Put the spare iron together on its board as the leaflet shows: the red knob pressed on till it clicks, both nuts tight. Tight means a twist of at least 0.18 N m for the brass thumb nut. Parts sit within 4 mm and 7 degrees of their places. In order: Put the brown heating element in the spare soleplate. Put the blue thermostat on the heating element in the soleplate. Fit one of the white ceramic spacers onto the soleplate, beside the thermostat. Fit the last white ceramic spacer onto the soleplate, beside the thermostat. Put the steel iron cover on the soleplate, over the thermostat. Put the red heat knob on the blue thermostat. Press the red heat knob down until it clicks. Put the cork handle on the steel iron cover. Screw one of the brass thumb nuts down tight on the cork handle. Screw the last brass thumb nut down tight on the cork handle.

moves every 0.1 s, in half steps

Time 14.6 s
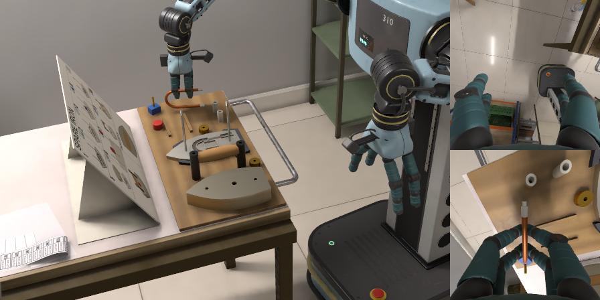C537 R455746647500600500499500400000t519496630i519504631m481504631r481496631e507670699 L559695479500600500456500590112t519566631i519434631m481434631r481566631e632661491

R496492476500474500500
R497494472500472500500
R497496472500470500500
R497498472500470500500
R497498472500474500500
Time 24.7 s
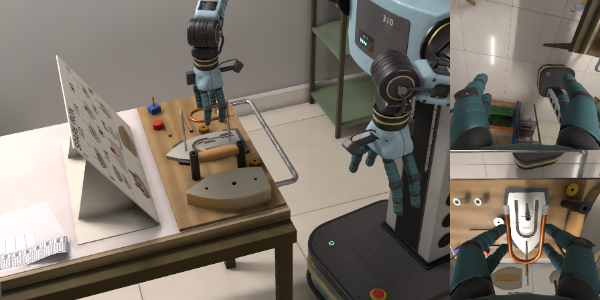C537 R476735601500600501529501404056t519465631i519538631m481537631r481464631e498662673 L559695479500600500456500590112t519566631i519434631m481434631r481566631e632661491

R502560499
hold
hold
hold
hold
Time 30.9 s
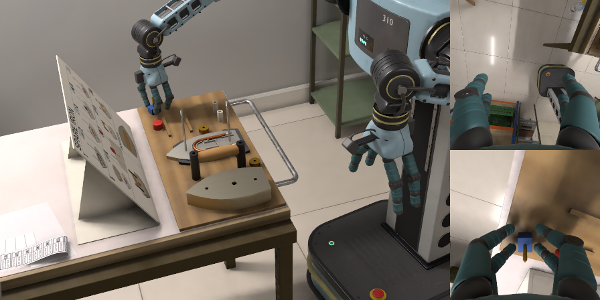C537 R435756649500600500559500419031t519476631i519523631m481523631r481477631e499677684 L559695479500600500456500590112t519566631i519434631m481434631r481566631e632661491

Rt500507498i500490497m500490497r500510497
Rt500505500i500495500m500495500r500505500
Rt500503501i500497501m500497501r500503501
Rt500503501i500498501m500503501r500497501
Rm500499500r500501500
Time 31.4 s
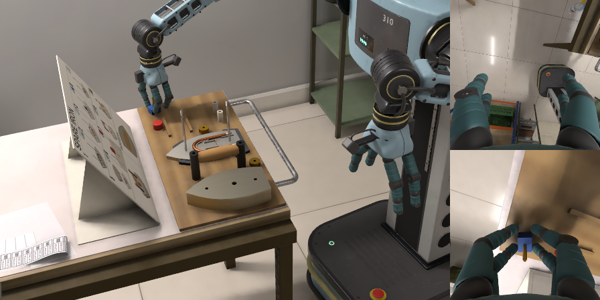C537 R435756649500600500559500419016t519484631i519516631m481520631r481480631e499677684 L559695479500600500456500590112t519566631i519434631m481434631r481566631e632661491

Rt500505498i500492497m500490497r500510497
Rt500511495i500484493m500480493r500520493
Rt500513494i500480491m500476490r500524490
hold
Rt500503499i500494497m500481492r500519492
Rt500497502i500504502m500491497r500509497
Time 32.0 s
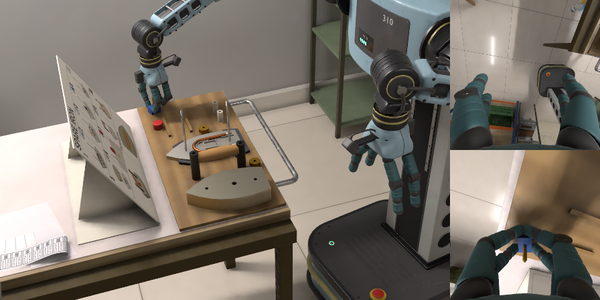C537 R435756649500600500559500419000t519492628i519504626m481517631r481483631e499677684 L559695479500600500456500590112t519566631i519434631m481434631r481566631e632661491

Rt500494502i500509503m500495498r500505498
Ri500508503r500505499
Rt500501499i500498499m500487495r500513495
Rt500510496i500486494m500479491r500522491
Rt500511496i500484492m500477490r500524490
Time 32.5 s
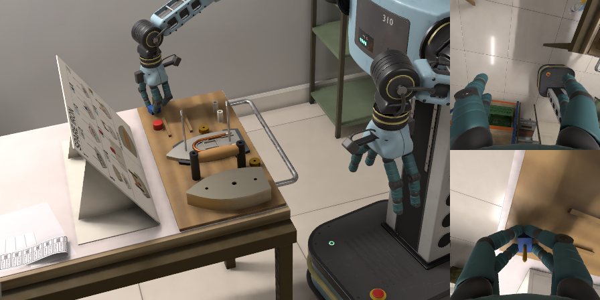C537 R435756649500600500559500419000t519492628i519505627m481517631r481483631e499677684 L559695479500600500456500590112t519566631i519434631m481434631r481566631e632661491

Rt500507497i500489494m500477490r500523490
Rt500500501i500499499m500485495r500514495
Rt500493503i500508503m500495499r500504499
Ri500508503
Rt500498500i500503501m500491497r500509497
Rt500506497i500492496m500482493r500517493
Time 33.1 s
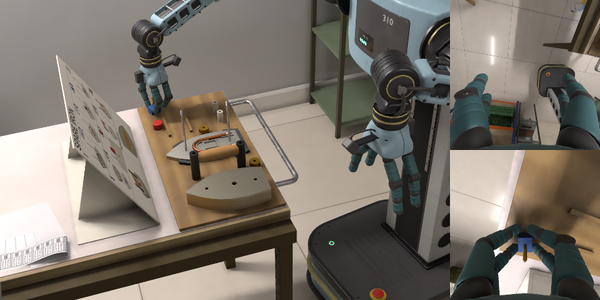C537 R435756649500600500559500419007t519487630i519510629m481518631r481482631e499677684 L559695479500600500456500590112t519566631i519434631m481434631r481566631e632661491

Rt500512494i500484492m500476489r500524489
Rt500509496r500523490
Rt500503499i500494498m500481492r500519492
Rt500496502i500504502m500491497r500509497
Rt500493503i500509504m500495499r500505499
Ri500508503
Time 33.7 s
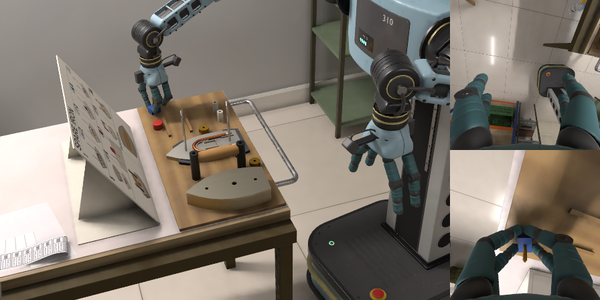C537 R435756649500600500559500419002t519489629i519507628m481518631r481482631e499677684 L559695479500600500456500590112t519566631i519434631m481434631r481566631e632661491

Rt500502499i500498499m500487495r500513495
Rt500510496i500487494m500478491r500522491
Rt500511495i500484492m500476489r500524489
Rr500523490
Rt500499500i500499500m500486495r500514495
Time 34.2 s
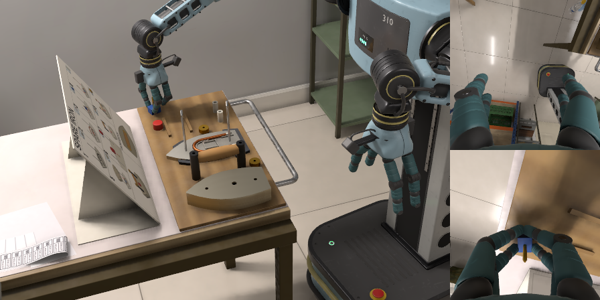C537 R435756649500600500559500419000t519492628i519504626m481517631r481483631e499677684 L559695479500600500456500590112t519566631i519434631m481434631r481566631e632661491

Rt500493502i500509503m500495498r500505498
Rt500494502
Rt500498501i500504501m500491497r500509497
Rt500507497i500492496m500482493r500518493
Rt500511495i500484492m500476489r500524489
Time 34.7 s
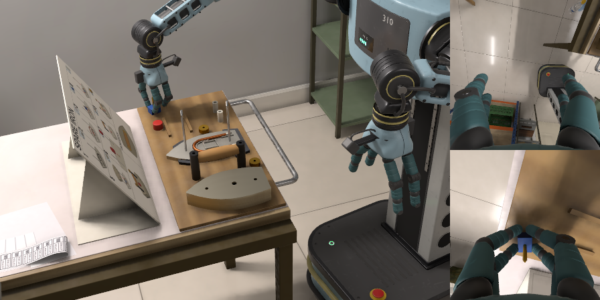C537 R435756649500600500559500419000t519491628i519506627m481517631r481482631e499677684 L559695479500600500456500590112t519566631i519434631m481434631r481566631e632661491

Rt500510496m500477490r500523490
Rt500503499i500494498m500481492r500519492
Rt500496502i500505502m500491497r500509497
Rt500493503i500509504m500495499r500505499
Ri500508503
Rt500502499i500498499m500487495r500513495
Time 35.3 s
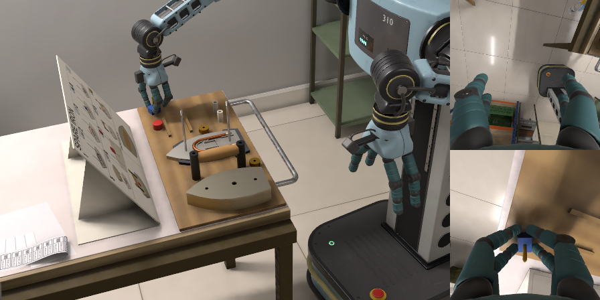C537 R435756649500600500559500419008t519487630i519511629m481518631r481482631e499677684 L559695479500600500456500590112t519566631i519434631m481434631r481566631e632661491

Rt500510496i500486494m500478491r500522491
Rt500511495i500484492m500477489r500524489
Rr500523490
Rt500499500i500499500m500486495r500514495
Rt500493503i500509504m500495499r500505499
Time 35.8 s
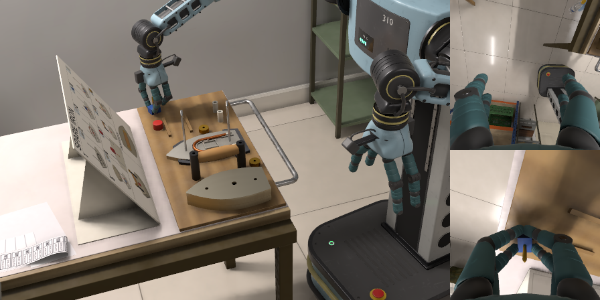C537 R435756649500600500559500419000t519492628i519504626m481517631r481482631e499677684 L559695479500600500456500590112t519566631i519434631m481434631r481566631e632661491

hold
Rt500498501i500504501m500491497r500509497
Rt500507497i500492496m500483493r500518493
Rt500512495i500484492m500476489r500524489
hold
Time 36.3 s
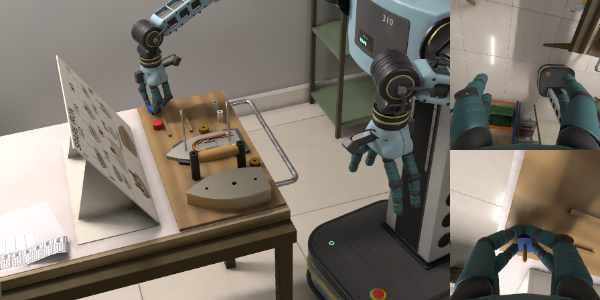C537 R435756649500600500559500419000t519492628i519505626m481517631r481483631e499677684 L559695479500600500456500590112t519566631i519434631m481434631r481566631e632661491

Rt500503499i500494497m500481492r500519492
R502498501t500496502i500504502m500491497r500509497
R507484496t500493502i500509503m500495498r500505498
R514470487i500508503
R532456465500504500500t500502499i500498499m500487495r500513495e506472510
R553450442500510500500t500510496i500487494m500479491r500522491e506466510
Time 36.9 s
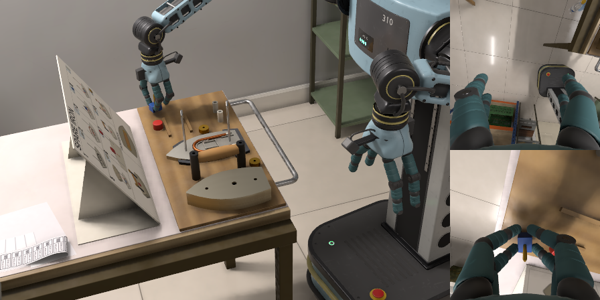C537 R438752646499600500558500419004t519489629i519509628m481517631r481482631e500675686 L559695479500600500456500590112t519566631i519434631m481434631r481566631e632661491

R573450420500516500500t500511495i500484492m500477490r500524490e506462508
R587452407500520500500t500507497i500488494m500477490r500523490
R593456399498524499500t500500501i500499500m500485495r500514495
R599460394498526499500t500493503i500509504m500495499r500504499
R599464392499528498500i500509503
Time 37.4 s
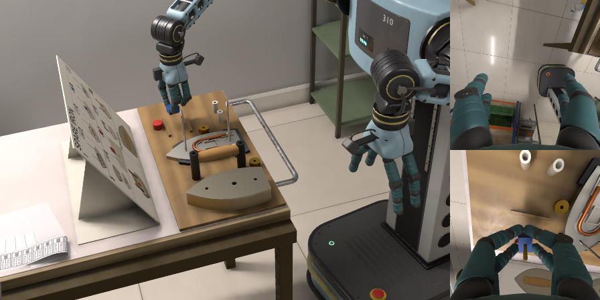C537 R451744630499600500548501412000t519490629i519506627m481518631r481482631e501669686 L559695479500600500456500590112t519566631i519434631m481434631r481566631e632661491

R600464390499528498500t500498500i500503501m500491497r500508497
R600468390499528498500t500506497i500491496m500482493r500517493e490472452
R599470392498526499500t500511495i500484492m500476489r500524489
R592478403500522500500t500510496i500486493r500523490
R581488414500516500500t500503499i500495497m500481492r500519492
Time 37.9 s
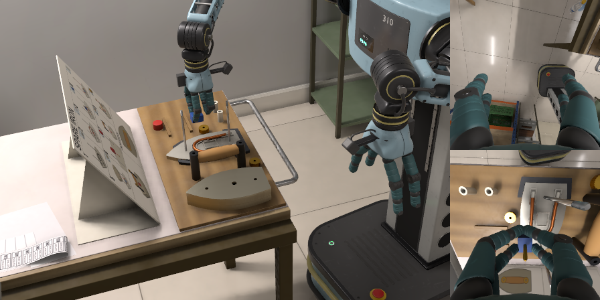C537 R471738608499600500531501405000t519492627i519504626m481517631r481483631e499664678 L559695479500600500456500590112t519566631i519434631m481434631r481566631e632661491

R560506437t500496502i500505502m500491497r500509497
R540520459t500493503i500509504m500495499r500505499
R522520479499502498500i500508503r500505499
Rt500502499i500498499m500486495r500513495
Rt500510496i500486494m500478491r500521491
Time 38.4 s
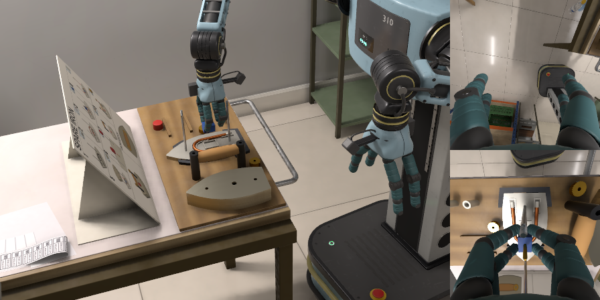C537 R477740601499600501528501404008t519487630i519511629m481518631r481482631e498664672 L559695479500600500456500590112t519566631i519434631m481434631r481566631e632661491

Rt500511495i500484492m500476489r500524489
Rr500523490
R501500502t500499500i500499500m500486495r500514495
Rt500493503i500509504m500495499r500505499
Ri500509503m500495498
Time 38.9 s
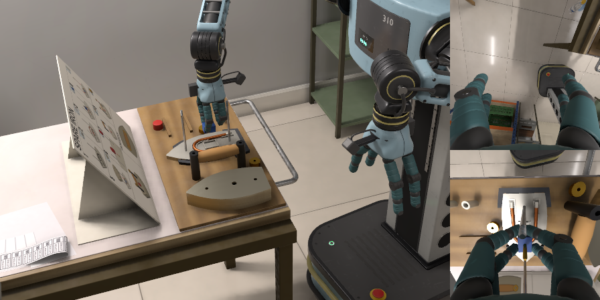C537 R477741601500600500528500404000t519490629i519505627m481518631r481482631e498664672 L559695479500600500456500590112t519566631i519434631m481434631r481566631e632661491

Rt500498501i500504501m500491497r500509497
Rt500507497i500492496m500482493r500518493
Rt500512494i500484492m500476489r500524489
hold
R501502502t500503499i500494498m500481492r500519492
R501514502t500496502i500504502m500491497r500509497
